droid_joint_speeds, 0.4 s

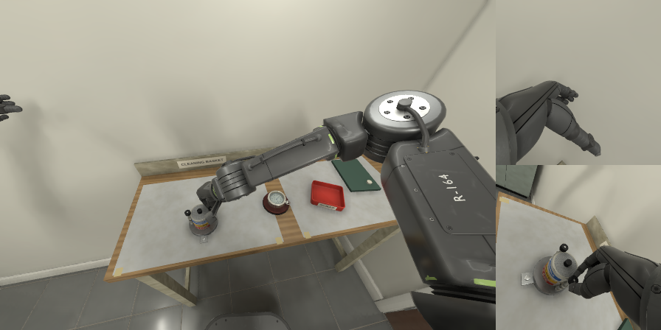R joints 105 14 -112 116 58 -46 68, 409 100 83, 0 0 -100, 61 79 0, 4, tips 11 28 105, 14 52 105, 6 37 61, -8 33 55, -18 34 48. L joints 144 105 -114 108 -103 42 -89, 500 502 366, 79 -58 -22, -58 -81 3, 81, tips 13 10 103, 18 -89 104, 3 -90 105, -11 -90 102, -24 -88 86. Torso joints 684. Base. Camera 135 0 518, 72 -3 -69, -3 -100 0

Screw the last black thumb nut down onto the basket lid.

[0.00, 0.00, 0.00, 0.00, 0.00, 0.00, 0.00, 0.85, -0.006, -0.035, 0.006, -0.003, 0.033, 0.006, 0.000, 0.000, 0.000, 0.000, 0.000, 0.000, 0.000, 0.000, 0.000, 0.00, 0.00, 0.00, 0.00, 0.00, 0.00, 0.00, 0.00, 0.000, 0.000, 0.000, 0.000, 0.000, 0.000, 0.000, 0.000, 0.000, 0.000, 0.000, 0.000, 0.000, 0.000, 0.000, 0.000, 0.000, 0.000, 0.000]
